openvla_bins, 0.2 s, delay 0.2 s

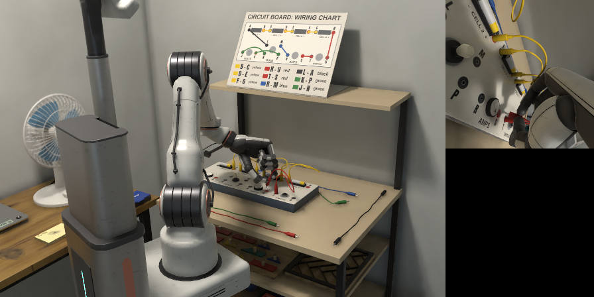R 166 116 1705, 46 83 -30, 80 -24 55, 0, tips 25 54 155, 26 79 157, 9 64 90, -14 61 80, -31 59 73. Camera 1519, -5 -94 -34

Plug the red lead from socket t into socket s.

127 134 128 128 128 128 1 128 128 128 128 128 128 128 128 128 128 128 128 128 128 128
